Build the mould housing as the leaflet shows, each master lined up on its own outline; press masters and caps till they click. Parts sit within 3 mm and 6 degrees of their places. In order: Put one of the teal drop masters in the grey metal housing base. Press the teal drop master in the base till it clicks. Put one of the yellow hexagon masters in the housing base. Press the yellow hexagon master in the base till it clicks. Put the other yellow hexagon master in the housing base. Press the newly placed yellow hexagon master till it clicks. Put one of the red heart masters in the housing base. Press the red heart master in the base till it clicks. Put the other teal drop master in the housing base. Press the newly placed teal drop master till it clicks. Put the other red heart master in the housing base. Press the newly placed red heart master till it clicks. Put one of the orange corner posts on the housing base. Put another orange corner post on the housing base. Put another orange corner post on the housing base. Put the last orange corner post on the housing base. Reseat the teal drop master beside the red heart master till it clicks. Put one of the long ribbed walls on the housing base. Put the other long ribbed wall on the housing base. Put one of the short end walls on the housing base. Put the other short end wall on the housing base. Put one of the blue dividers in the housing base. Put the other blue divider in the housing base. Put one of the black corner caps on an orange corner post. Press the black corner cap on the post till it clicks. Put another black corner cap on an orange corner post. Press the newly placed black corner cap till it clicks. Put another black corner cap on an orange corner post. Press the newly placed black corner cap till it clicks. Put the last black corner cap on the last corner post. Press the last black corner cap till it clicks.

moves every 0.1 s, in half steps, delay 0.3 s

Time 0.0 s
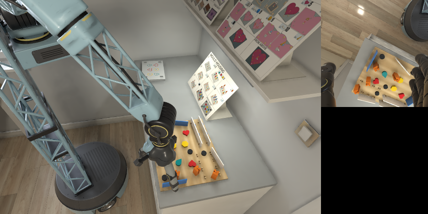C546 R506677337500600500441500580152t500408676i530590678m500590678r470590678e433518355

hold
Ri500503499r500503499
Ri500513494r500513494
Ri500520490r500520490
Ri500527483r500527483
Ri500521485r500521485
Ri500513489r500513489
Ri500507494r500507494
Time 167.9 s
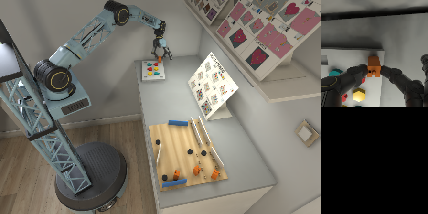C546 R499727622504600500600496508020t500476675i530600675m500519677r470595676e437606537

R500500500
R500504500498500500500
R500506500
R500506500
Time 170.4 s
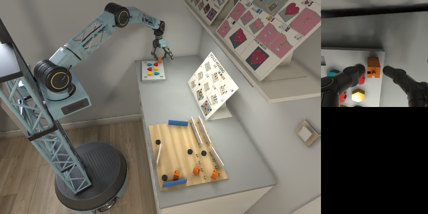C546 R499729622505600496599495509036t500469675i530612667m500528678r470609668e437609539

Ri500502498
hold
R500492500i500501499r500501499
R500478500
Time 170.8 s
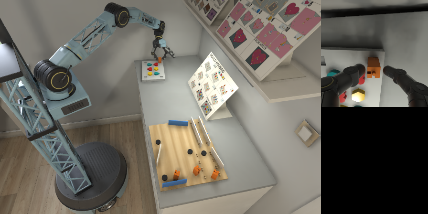C546 R499729622505600496599495509035t500469675i530623658m500528678r470623658e437609539

R501466494
R504464482
R512470458500504500500
R520478431500506500500
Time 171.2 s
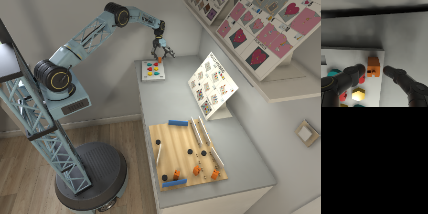C546 R499727622505600496599495509035t500469675i530624657m500528678r470624657e437608539

R528482404500506500500
R535486383500508500500
R537492371500508502500
R538494367502510502500
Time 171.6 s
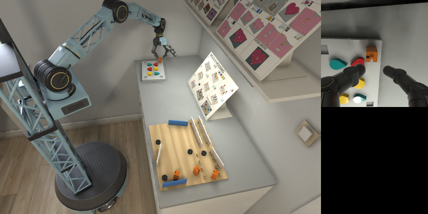C546 R501721615506600496600495507035t500469675i530624657m500528678r470624657e437600534

R538498367500510500500
R538498369500510500500
R536500371500508500500
R538500369500508502500
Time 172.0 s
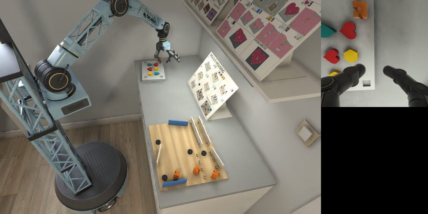C546 R508719590505600496600495502035t500469675i530624657m500528678r470624657e441586521

R538498367500510502500e524468430
R538498367500510500500e524472430
R538500367500510500500
R536500369500508500500
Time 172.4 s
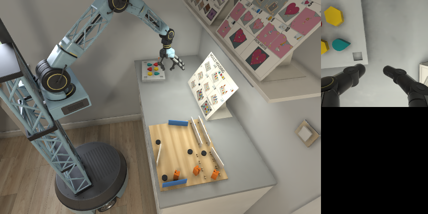C546 R516719564505600497600495496035t500469675i530624657m500528678r470624657e444577508

R536500371500508500500
R536500369500508500500
R538498369500510500500
R538500367500510500500
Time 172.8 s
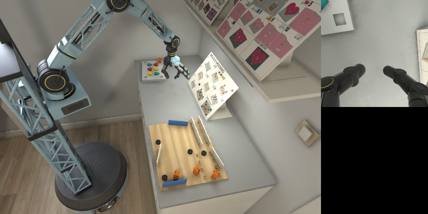C546 R524719538505600497599495489035t500469675i530624657m500528678r470624657e449572493

R538500369500510500500
R536500369500508500500
R536498369500508500500e520498429
R536500369500510500500e521502427
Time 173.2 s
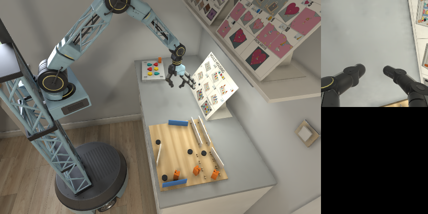C546 R532719511505600497598495483035t500469675i530624657m500528678r470624657e452569480

R538500369500510500500e520504429
R538500369500510500500e519508433
R538498369500508500500e517510432
R536500369500508500500e517514432
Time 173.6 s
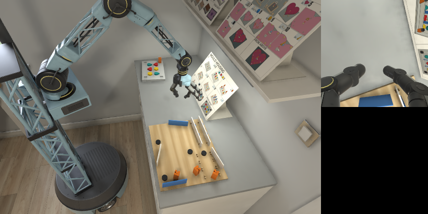C546 R539719485505600497597495477035t500469675i530624657m500528678r470624657e456568466

R536500369500510500500e516516432
R536500369500510500500e516518432
R536500369500508498500
R536500369500508498500
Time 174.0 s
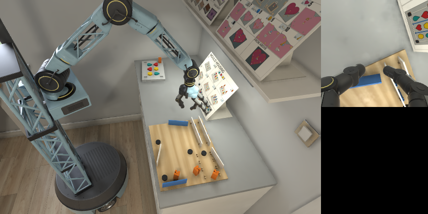C546 R547719458504600497596495471035t500469675i530624657m500528678r470624657e460570452

R536500369500510500500
R538498369498510500500
R536500371498508498500
R536500371500508498500
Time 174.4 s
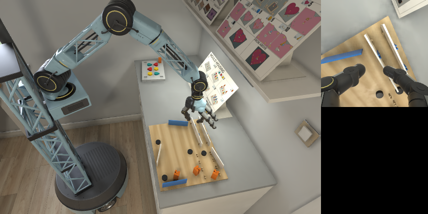C546 R554719432504600498594495465035t500469675i530624657m500528678r470624657e464575438

R536502369500510498500
R538502369500510498500
R537502371500508498500
R536502369500508498500
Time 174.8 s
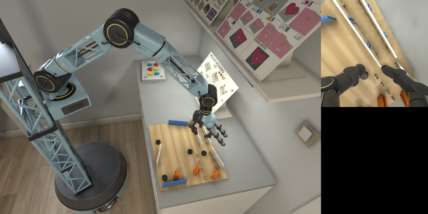C546 R562719405504600497591495459035t500469675i530624657m500528678r470624657e467582425

R532506376498508498500
R529508390498508500500
R525508416498506500500
R517508442500504498500
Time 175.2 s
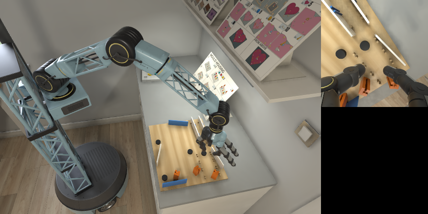C546 R570719379504600498588495453035t500469675i530624657m500528678r470624657e471594411

R509508467
R503502486498502498500
hold
hold
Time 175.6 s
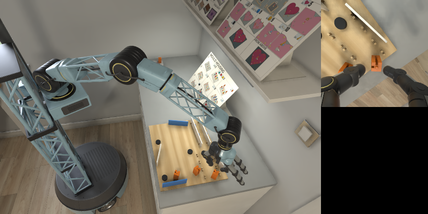C546 R576721360504600498586496449035t500469675i530624657m500528678r470624657e474607402

hold
R498508502500502500500
R498520502500504500500
R498532502500504500500e504516493
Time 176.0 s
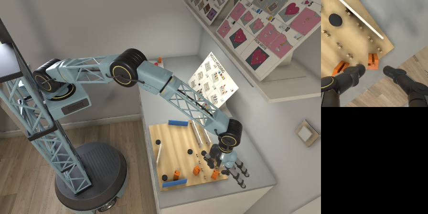C546 R576722359505600497586495449035t500469675i530624657m500528678r470624657e474608401

R500536500
R498532500500502500500
R498522500
hold
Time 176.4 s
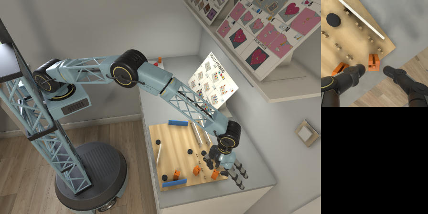C546 R576725359505600497585495447035t500469675i530624657m500528678r470624657e474609401

hold
hold
hold
R500500500t500501500m500499500
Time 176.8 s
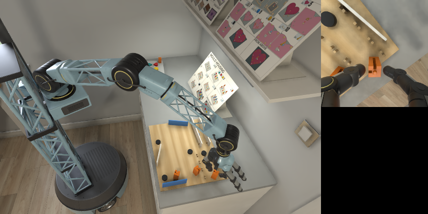C546 R575730359504600497584495446035t500469675i530624657m500528678r470624657e475612400

Rt500504500m500496500
hold
Rt500504500m500496500
Rt500504500m500496500
Rt500504500m500496500
Rt500504500m500496500
Rt500499500m500499500
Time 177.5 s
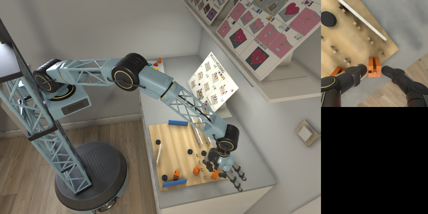C546 R576730359505600497584495446029t500472675i530624657m500525678r470624657e475612400

Rt500504499i500497503m500492497r500498502
Rt500509497i500494505m500484494r500494505
R500498500t500513495i500493506m500481492r500493506
R500486502i500492506r500492506
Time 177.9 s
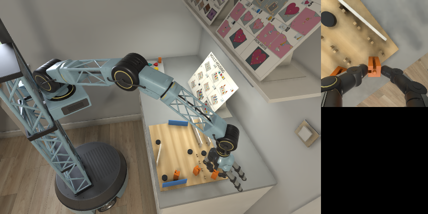C546 R576730359505600497584495446023t500475676i530624657m500522678r470624657e475612400

R499470506t500513495i500492506m500482493r500492506
R494454519500498500500t500513496i500492506r500492506
R485450540500496500500i500492505r500492505
R475450574500492500500i500492505r500492505
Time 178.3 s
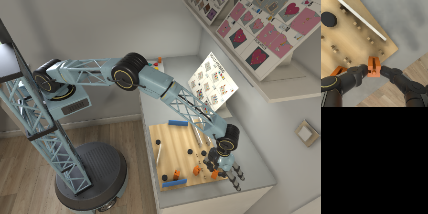C546 R576729359505600497584495446020t500476675i530616664m500520677r470616664e475611400

R467454601500490500500i500492505r500492505
R458464620500490502500i500492505m500481493r500492505
R457476626500490502500i500492504r500491504
R456488629502488502500
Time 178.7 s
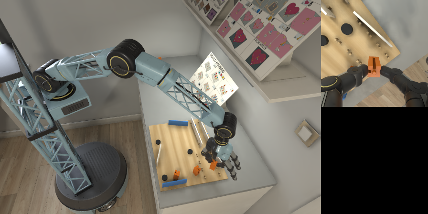C546 R573720366505600497586494449020t500477675i530607670m500520677r470607670e472600405

R456492630502488502500i500496502r500495502
R456496631502488502500i500497501
R458500632500488500500e479454557
R456500631500488500500
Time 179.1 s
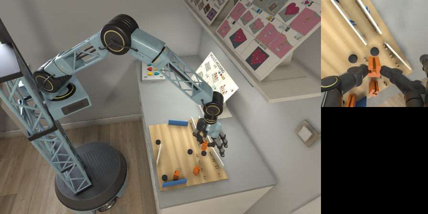C546 R563715395505600498590494456020t500477675i530597675m500520677r470596675e466583418

R456500631502488502500
R456498630502488502500
R458500632500488502500
R456500630500490500500
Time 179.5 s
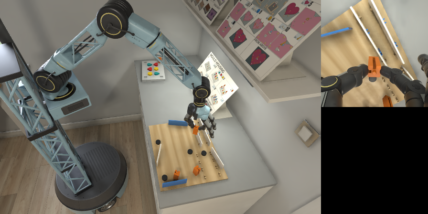C546 R554714421506600498593494464020t500477675i530595676m500520677r470595676e461573430

R456500631502488500500
R456500630502488502500
R458498630500488502500
R458498632500488500500e480486559
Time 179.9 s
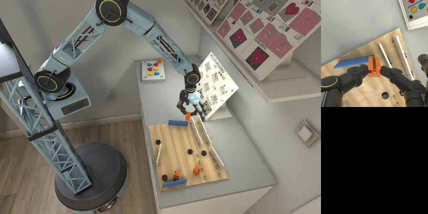C546 R546714444506600498595494471020t500477675i530595676m500520677r470595676e457567444

R456500631502488500500e481488555
R456500630502488500500e483492558
R456500631500488502500e482494562
R455500633500488502500
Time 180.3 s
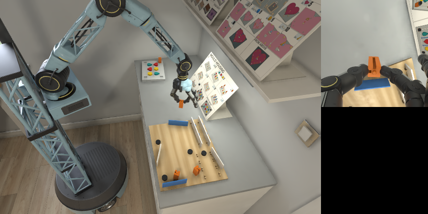C546 R536714474506600498598494480020t500477675i530595676m500520677r470595676e453563457

R456498630500488500500
R458500630502488500500
R456500631502488500500
R456502631500488500500
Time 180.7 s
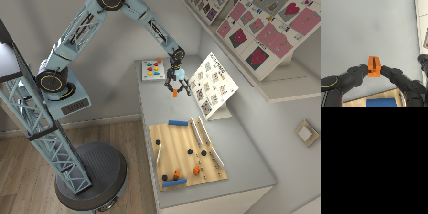C546 R527715500505600499599495488020t500477675i530595676m500520677r470595676e449562469

R456504630500488500500
R456508631500488500500
R456512630502488500500
R457516628502488500500
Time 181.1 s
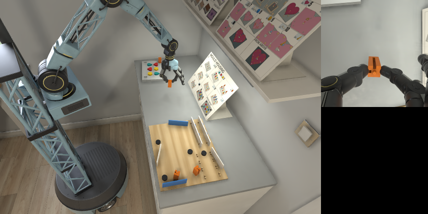C546 R518715526505600499600495497020t500477675i530595676m500520677r470595676e445563482

R460518622502490498500
R464526605500490498500e495532558
R471528582500492500500e500532547
R483530549e505528532
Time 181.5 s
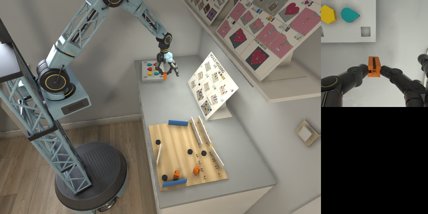C546 R509717552505600500600495505020t500477675i530595676m500520677r470595676e442567496

R493528523e506520518
R499518506e505512507
R500506500e502504500
Re500500498
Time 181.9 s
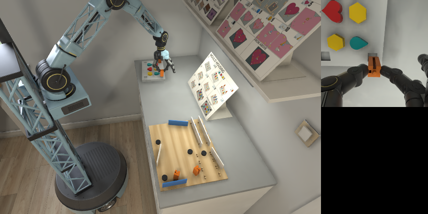C546 R504723567505600500599495509020t500477675i530595676m500520677r470595676e442573507

hold
hold
hold
R500504500502498500500
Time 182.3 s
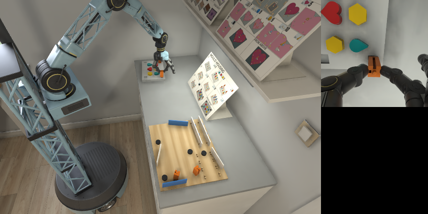C546 R504725568505600500599495509020t500477675i530595676m500520677r470595676e442575507

R500508498502496500500
R500510498
R500506500
R500506502
R500508500
